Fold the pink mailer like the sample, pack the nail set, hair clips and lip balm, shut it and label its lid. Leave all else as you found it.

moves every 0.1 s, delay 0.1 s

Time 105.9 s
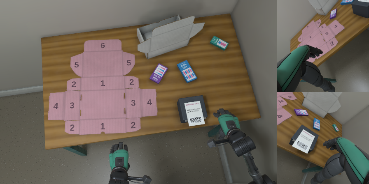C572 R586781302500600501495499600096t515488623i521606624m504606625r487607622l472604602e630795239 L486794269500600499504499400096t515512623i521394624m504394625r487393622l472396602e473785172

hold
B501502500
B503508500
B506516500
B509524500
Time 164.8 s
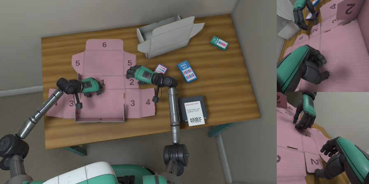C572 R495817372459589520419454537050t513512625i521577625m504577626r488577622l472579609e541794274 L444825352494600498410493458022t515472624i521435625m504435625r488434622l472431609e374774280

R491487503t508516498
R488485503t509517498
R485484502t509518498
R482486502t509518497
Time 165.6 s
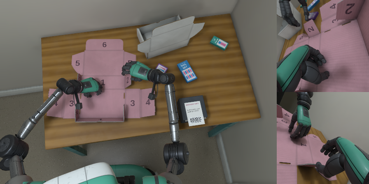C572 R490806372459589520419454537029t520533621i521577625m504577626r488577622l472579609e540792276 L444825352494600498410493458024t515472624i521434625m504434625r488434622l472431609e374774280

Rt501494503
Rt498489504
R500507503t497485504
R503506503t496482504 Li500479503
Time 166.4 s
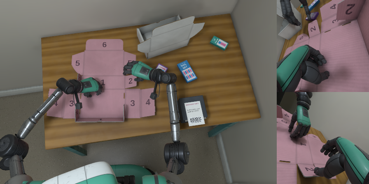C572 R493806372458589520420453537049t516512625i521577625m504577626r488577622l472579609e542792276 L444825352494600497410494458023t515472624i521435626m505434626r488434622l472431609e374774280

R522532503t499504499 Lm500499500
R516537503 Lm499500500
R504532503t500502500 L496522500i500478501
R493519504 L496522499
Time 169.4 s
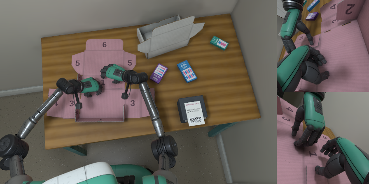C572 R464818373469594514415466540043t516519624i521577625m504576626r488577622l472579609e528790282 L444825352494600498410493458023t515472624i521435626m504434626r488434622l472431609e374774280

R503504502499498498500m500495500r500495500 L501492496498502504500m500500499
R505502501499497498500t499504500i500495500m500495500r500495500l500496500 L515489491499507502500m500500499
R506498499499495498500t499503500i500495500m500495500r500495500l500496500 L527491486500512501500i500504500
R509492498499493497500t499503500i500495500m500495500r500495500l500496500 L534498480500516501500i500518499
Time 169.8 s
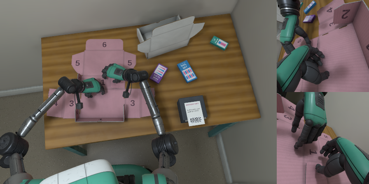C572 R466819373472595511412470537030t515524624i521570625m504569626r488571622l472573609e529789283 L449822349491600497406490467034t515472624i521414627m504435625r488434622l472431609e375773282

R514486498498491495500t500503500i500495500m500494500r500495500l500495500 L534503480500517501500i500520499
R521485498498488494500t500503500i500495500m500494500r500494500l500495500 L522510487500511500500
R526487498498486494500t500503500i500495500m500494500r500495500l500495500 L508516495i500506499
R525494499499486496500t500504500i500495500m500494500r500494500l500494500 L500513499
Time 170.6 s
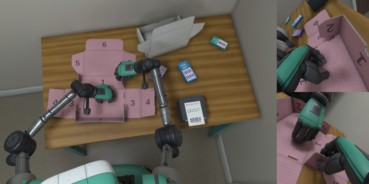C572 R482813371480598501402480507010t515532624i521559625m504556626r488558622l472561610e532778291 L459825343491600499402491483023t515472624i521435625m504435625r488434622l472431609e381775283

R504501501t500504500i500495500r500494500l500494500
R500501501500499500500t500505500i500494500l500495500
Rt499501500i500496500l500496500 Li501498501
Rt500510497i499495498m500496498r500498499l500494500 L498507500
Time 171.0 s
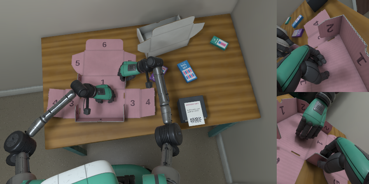C572 R484814371479598501402479503002t516535625i521553626m504551626r487552622l472554610e532776292 L459825343491600499402491483023t515472624i521435625m504435625r488434622l472431609e381775283

R500501500t502521491i499491495m501493496r501496498
Rt503530486i499487493m501491495r501495498
Rm501491495r501495498 Li500497501
Ri498487494m500489495
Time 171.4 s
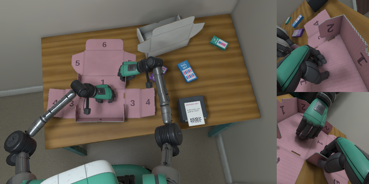C572 R484814371479598501402479503000t515538624i522550624m505551626r488552622l472549610e532776292 L459825343491600499402491483022t515472624i521436625m504435625r488434622l472431609e381775283

Rr501494497 Li500496501
hold
Rt505528487
L497508499i500496501
L497511499i500495502
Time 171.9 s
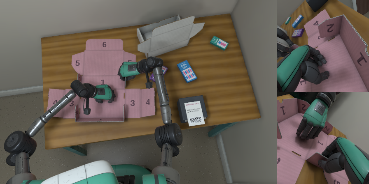C572 R484814371479598501402479503000t514538624i517550624m501550626r488551622l472549610e532776292 L459825343491600499402491483022t515472624i521435625m504435625r488434622l472431609e381775283

L498514500
L497516501499500502500
L496518501
L495519501i500491502m500498501
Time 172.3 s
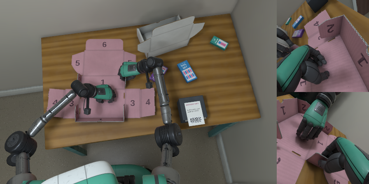C572 R484814371479598501402479503000t514538624i517550624m501550626r488551622l472549610e532776292 L460825343492600499402492483021t515472624i521438624m504436625r488434622l472431609e381775283

Li500490503
L494519501i500488503
Li500487503m500496502
Li500486503
Li500485503m500495502
Rt504528487m504489494r500506500l499505500 L494519501i500484504m499495503
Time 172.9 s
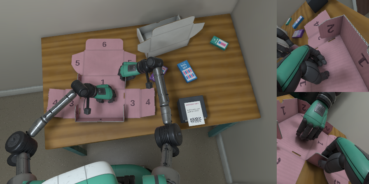C572 R484814370479598501402479503000t514538624i517550624m501550626r488551622l472549610e532776292 L460825343493600499402493483020t515472624i521439624m504436624r488434622l472431609e382775283

Rr501506500l498507501 L494520501i500483504
Rr502506500l496511503 Li500483504m499495503
Ri502487494r502506500l497511502 Li500481504m499494503
Rr500508500l498512501
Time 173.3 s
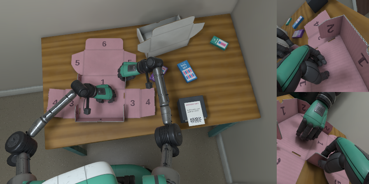C572 R484814370479598501402479503000t514538624i518549624m508550626r489558622l469558612e532776292 L460825343493600499402493483020t515472624i521439624m504436624r488434622l472431609e382775283

Ri501490495r499508501l498512501 Li499480504m499493503
Ri498491496r498509501l499512500 Li499479503
Rr498510501l500512499 Li499478503m500493503
Rr499510501l502507499
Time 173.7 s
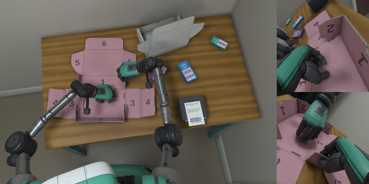C572 R484814370479598501402479503000t515538624i521551625m509551626r488568623l467573613e532776292 L460825343493600499402493483021t515472624i521438624m504435625r488434622l472431609e381775283

Rr499508500l503506499 Li499477503
Rl503506499
Li499477503m500494504
Li499476503
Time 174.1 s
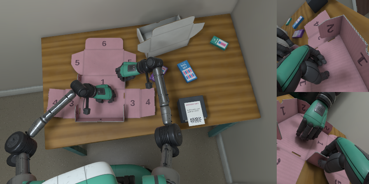C572 R484814370479598501402479503000t515539623i520551625m508551626r487577623l471577612e532776292 L460825343493600499402493483022t515472624i521437625m504434625r488434622l472431609e381775283

R500501499503500500500 Lm500493504
R500498490509501500500
R501497482515500500500 Li499476502
R501499480517500500500
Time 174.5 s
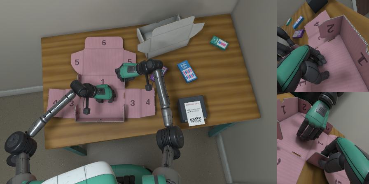C572 R484813369480598508402479502000t514539623i520551625m508551626r487577623l472581612e535780288 L460825343493600499402493483022t515472624i521436625m504435625r488434622l472431609e381775283

R500502482517500500500 L496520501
R500505482517500501500 Li500476502
R500507481516499500500
R500511478512499500500 Lm499493503
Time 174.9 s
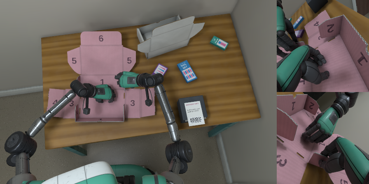C572 R484811362480592534402480497000t513539623i520551625m508551626r487577623l472581611e545791275 L460825343493600499402493483023t515472624i521435625m504434625r488434622l472431609e381775283

R500514479
R500516482492500500500
R501518487483500500500 Lm499494503
R501520490480499499500
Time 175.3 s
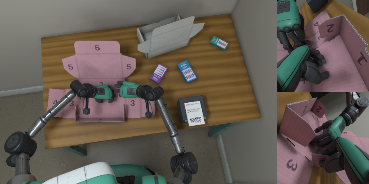C572 R484814353480590539402480496000t511540623i520552625m509552626r487577623l472581611e549796266 L460825343493600500402493483024t515472624i521434625m504433625r488434622l472431609e381775283

R500519494483499499500 Li500478502
R500513498490500500500
Li500479503m499495503
hold
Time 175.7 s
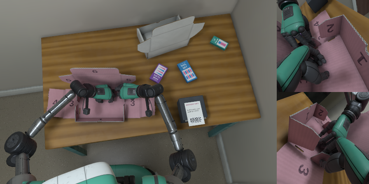C572 R484818349479595523402479499000t511541622i520552625m509552627r487577623l472581611e548795268 L460825343493600500402493483024t515472624i521434625m504433625r488434622l472431609e381775283

hold
R500510501498499499500 L496501499i501479502
R500512500 L494482496m499495502
R500512499 L495465496500500501500m500499500
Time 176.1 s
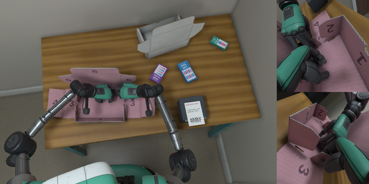C572 R484819350479595523402479499000t511541622i520552625m509552627r487577623l472581611e548795268 L459824343492600499402492483029t515472624i521427628m503430628r488434622l472432609e380775283

L493455496501500497500i500512499m501504498
L490460495501502492500i500518498m501505497
L486466497501503487500i499517498
L484470498502504484500m500502499
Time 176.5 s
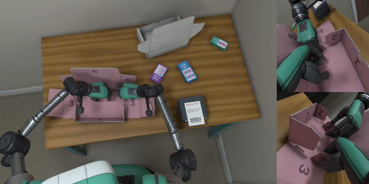C572 R484819350479595523402479499000t511542622i520553625m509553627r487577623l472581611e548795267 L456806340499600500401499485027t515473624i521429627m504433626r488434622l472431609e372771281

L484472498502504484500e479500485
L483475496501504484500
L480480494499504484500
L473494488496504485500
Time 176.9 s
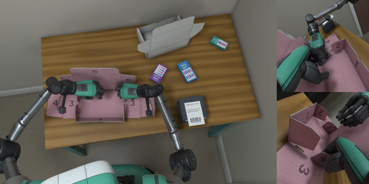C572 R484819350479595523402479499000t511542622i520553625m509553627r487577623l472581611e548795267 L450795339520598502403520490024t515472624i521434626m504434625r488434622l472431609e366771276

L466508482494504486500
L463516478492505486500
L465516479492505487500
L478510488495503492500
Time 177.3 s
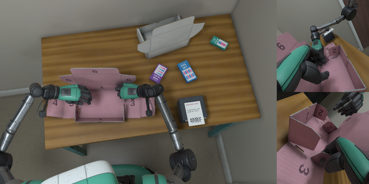C572 R484819350479595523402479499000t511541622i520553625m509553627r487577623l472581611e548795267 L436796330543590492410542494024t515472624i521434626m504434625r488434622l472431609e356776261

L493505497497501497500
L500502501
hold
hold
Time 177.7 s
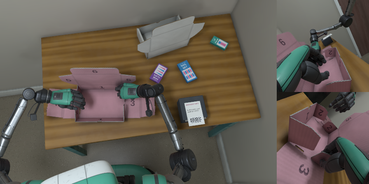C572 R484819350479595523402479499000t511542622i520553625m509553627r487577623l472581611e548795267 L433798328547587488412547493024t515472624i521434626m504434625r488434622l472432609e356777260

L500501501500500500500t515495500i501488501m500495502r500499500
Lt539477492i503464497m500479505r499488502l499496500
Lt549458477i504442486m500448500r497458499l495484499
Lt536444462i505442476m500425480r496441490l490460489
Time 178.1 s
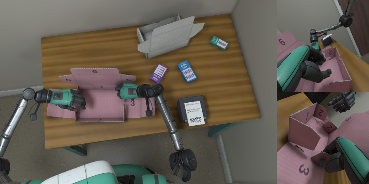C572 R484819350479595523402479499000t511542622i520553625m509553627r487577623l472581611e548795267 L433798328547587488412547493031t542461622i522410626m504421629r487427623l472429609e356777260

Lt504442455i503462477r496437474l489455480
Lt489461469i502481484l493468481
Lt488482487i501491491m501490491r499483485l498485488
Lt492496499m501493492r500496495l499493493
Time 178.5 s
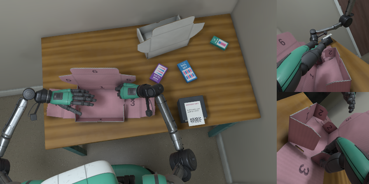C572 R484819350479595523402479499000t511542622i520553625m509553627r487577623l472581611e548795267 L433798328547587488412547493027t560398575i526360601m504353609r482357600l461383591e356777260

L499504501t497499500l499496495
L498520502i500499499
L497538502r500499499e504508497
L497546502e506510497
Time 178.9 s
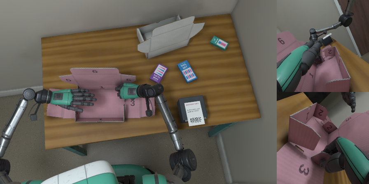C572 R484819350479595523402479499000t511542622i520553625m509553627r487577623l472581611e548795267 L432803328547587488412547493029t556396574i527357597m505347602r482356598l460378585e357779259

L496545502e507511497
L497539501
L499531502
L501523505
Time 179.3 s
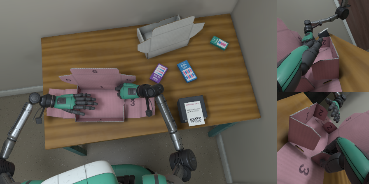C572 R484819350479595523402479499000t511542622i520553625m509553627r487577623l472581611e548795267 L431821328547587488412547493030t556396574i527357597m505347602r482355597l460377585e360784258

L502516509
L503510514t499500500
L503509517499500501500
L503510518t499500501
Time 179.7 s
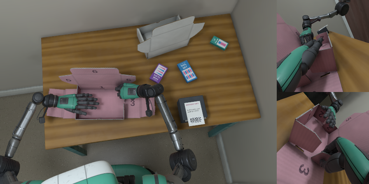C572 R484819350479595523402479499000t511542622i520553625m509553627r487577623l472581611e548795267 L432826332547587488412547493029t555396574i527357597m505347602r482355597l460377585e365785263

L503509517t502501501
L502506510
L501504504t500500501
L500504502t499500501
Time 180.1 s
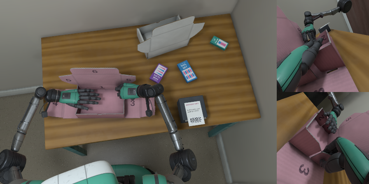C572 R484819350479595523402479499000t511542622i520553625m509553627r487577623l472581611e548795267 L433828337547588487412546494030t556396574i527357597m505347602r482355597l460377585e368785266

hold
Lt499500501
L500507502
L500510501t499500500
L500512501t498499500
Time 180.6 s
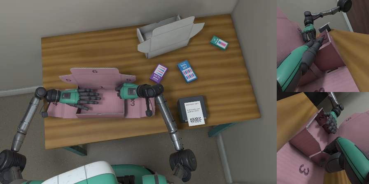C572 R484819350479595523402479499000t511542622i520553625m509553627r487577623l472581611e548795267 L433828337547588489412546494030t557397574i527357597m505347602r482355597l460377585e368785266

L500514501t498500501
L500515501
L500516500
hold
hold
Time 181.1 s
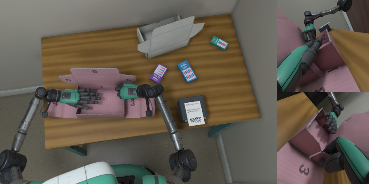C572 R484819349479595523402479499000t510542622i520553625m509553627r487577623l472581611e548795268 L433828338546588489411546494029t555395573i527357597m505347602r482355597l460377585e369785266

R498507501t504513495i500494498m498493497l501503499 L500517500t499501503
R497503502t500501500i500499500m500499500l500501500
R498502502t500499500i500501500m500501500r500501500
R500502502497500500500t500499500i500501500m501501500r500502500l499502500 Lt498501503
R501502502497500500500t500499499i500502499m501502499r500503500l499503499 Lt499501503
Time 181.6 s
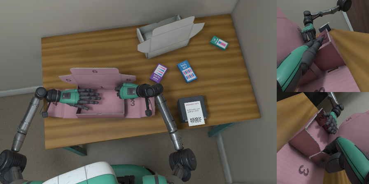C572 R484819349480596521402479499000t510539623i520554626m509554627r487578623l472582611e548795268 L433828338547588489411546494030t557396573i527357597m505347602r482355597l460377585e369785266

R502501502t501498500i499504500m501503500r500504500l499504499 Lt498501503
R502501502498500500500t503488501i500512500m499508499r500507499l500511497
R503500501497500500500t505480502i500517501m498517501r501511499l500517494 Lt497501503
R502499494496500500500t504483502i501515500m498512499l501514495 Lt497501503
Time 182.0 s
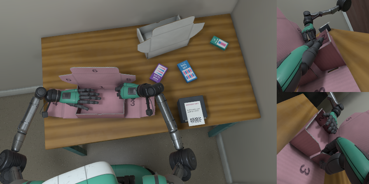C572 R484818349479596519402479500007t511536623i520557625m509558627r487582623l472584611e548795269 L433828338546588489411546494030t558397574i527357597m505347602r482355597l460377585e369785266

R502498487494500499500t502492501i501510500m497508499r501504500 Lt496500503
R502498483493500499500t501499500m498503498r500499500l500506497
R501498484493500500500m498502499r500496500l499503499
R493499490495500500500r500496500l499501500
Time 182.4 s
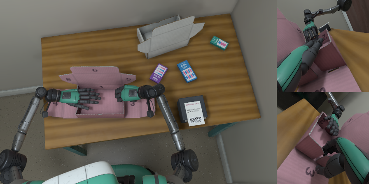C572 R486817342480597511402480502037t515521624i521572625m505572626r488590622l473599605e551795266 L433828338546588489411546494030t557397575i527357597m505347602r482355597l460377585e369785266

R484500498m499500500r500495500l500499501 Lt498501502
R479500502r500496500l500497501
R481498502r500495500l500497502 Lt497500502
R495483503497500500500r500496500l500497501 Lt497500502
